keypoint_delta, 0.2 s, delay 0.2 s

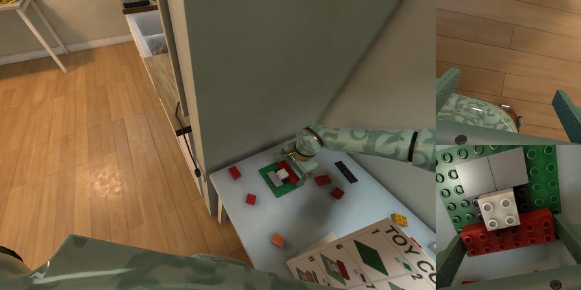R 279 595 309, 1 100 -1, -42 1 91, 102. L -331 849 -146, -33 93 -15, -40 0 92, 110. Base. Camera 1362, 0 81 59, 100 0 0

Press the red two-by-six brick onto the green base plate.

R500476500 L500500500 B500500500
